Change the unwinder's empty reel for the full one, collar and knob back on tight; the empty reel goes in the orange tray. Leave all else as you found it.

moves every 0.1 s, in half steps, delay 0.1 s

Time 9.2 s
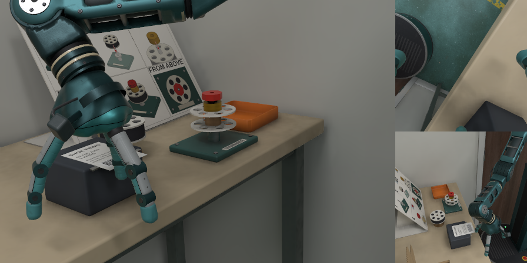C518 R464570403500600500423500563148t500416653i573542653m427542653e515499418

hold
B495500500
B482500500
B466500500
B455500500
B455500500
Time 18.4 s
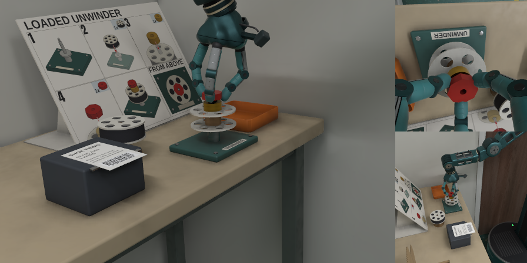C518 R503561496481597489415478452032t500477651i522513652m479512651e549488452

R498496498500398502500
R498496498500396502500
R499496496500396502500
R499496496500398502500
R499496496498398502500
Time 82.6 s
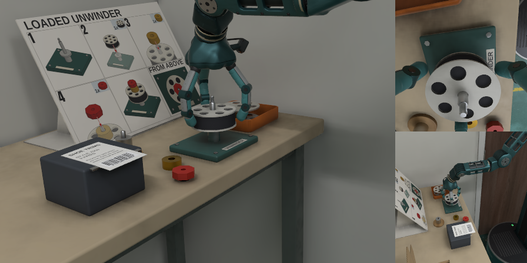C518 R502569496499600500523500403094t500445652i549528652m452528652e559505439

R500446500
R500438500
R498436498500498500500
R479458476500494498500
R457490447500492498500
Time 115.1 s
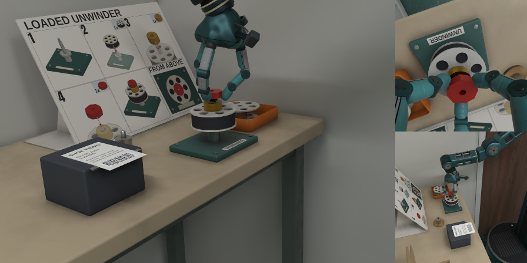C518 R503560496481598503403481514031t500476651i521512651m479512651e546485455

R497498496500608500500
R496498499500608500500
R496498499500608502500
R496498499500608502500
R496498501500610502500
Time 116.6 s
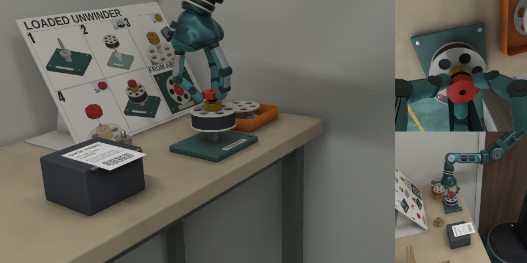C518 R502560496519598499598481499031t500476651i521512651m479512651e556498450

R503498504500584500500
R502498502502562500500
R502498502502534500500
hold
Rt500521490i474483484m526484484
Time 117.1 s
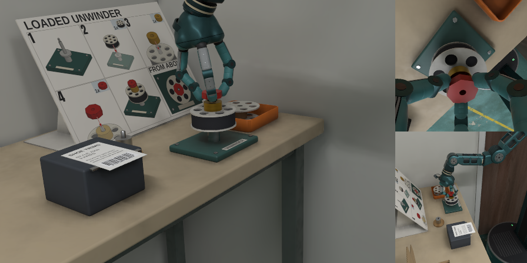C518 R502560496516598491587482454031t500476651i521512651m479512651e557500448

Rt500524488i471482482m529483481
Rt500518492i477486488m523487487
R502498502500498498500t500506498i492495497m508495497
R502498502500496498500t500499500i501500500m499500500
R502498500500490498500t500499500
R502500500500480500500t500499500i501501500m499501500
R502500500500460500500t500498499i501501499m499501499
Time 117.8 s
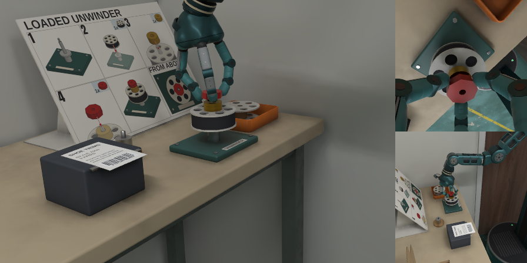C518 R502560496517598492589481458036t500474652i523513652m477513652e557499448

R502500498498438498500t500495500i504503500m496502500
R501500496498414498500t500493500i505503500m496503500
R499500496500398500500t500495501
R500502498500392500500
R500500498498392500500i501501501
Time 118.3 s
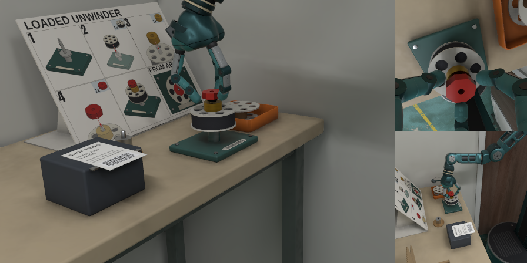C518 R502560496519598505595481526048t500467652i528516652m472516652e555496452

R502500498498390500500
R502498500500390500500
R502498500500390500500
R502500498498390500500
R502500498498392500500
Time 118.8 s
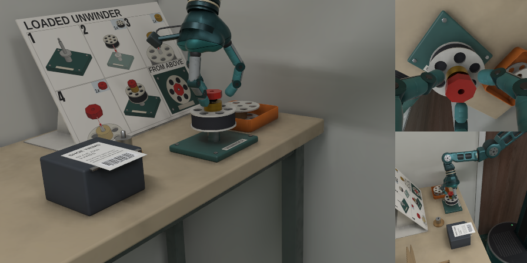C518 R503560496506598519528480594049t500467652i529517653m472516652e550488457

R502498500500392500500
R502498502500390500500
R502500500500390498500
R500500500500390498500
R500500500500390500500
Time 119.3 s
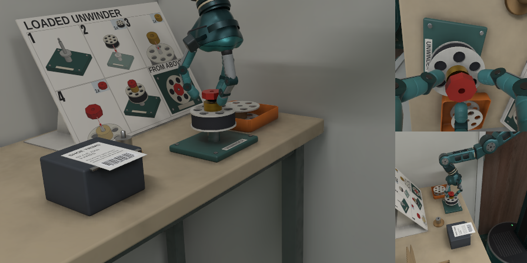C518 R503560496488598515436481574049t500467652i529517653m472516652e545481458

R500500502500392500500
R500500500500392500500
R498498502502390500500
R500500502502390500500
R500500502502390500500
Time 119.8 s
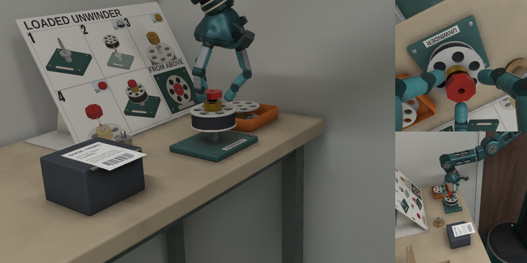C518 R503560496481598497403480485049t500467652i529517653m472516652e547488453

R498500500500392500500
R498500500500392500500
R498500500502390500500
R498502500502390500500
R498500498500394500500
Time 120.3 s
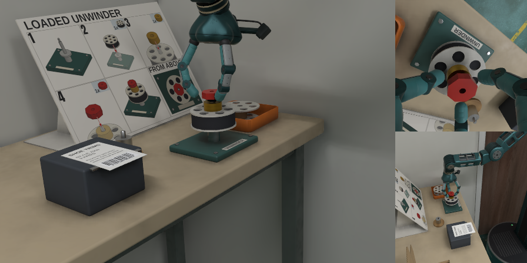C518 R502560496494598482471481406049t500467652i529517653m472516652e552495448

R500500500500414500500
R500500500500440502500
R500500502500468502500
hold
hold
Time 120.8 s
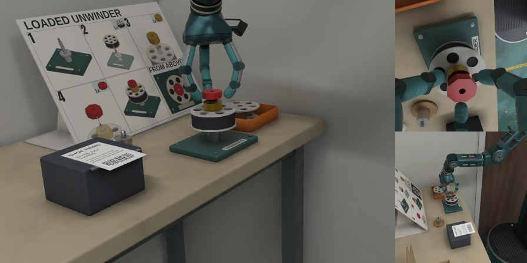C518 R502560496503598481518481403049t500467652i529517653m472516652e554498447

hold
R502500498500502498500t500505500i495497499m504498500
R502498498500504498500t500511500i490494499m509495500
R500498498500510500500t500511500i489494500m510494500
R500498500502520500500t500505500i497498500m504498500
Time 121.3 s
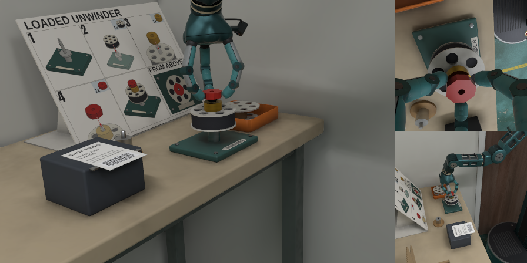C518 R503560496503598481514481403036t500473653i522513653m477513652e554498447

R502500498500540500500t500506496i493496496m506496496
R502502498500562500500t500516492i480489488m519489489
R502500498500584498500t500525486i470483479m529483480
R502498498500600498500i472484481
R499498496500608500500t500523488i473484482
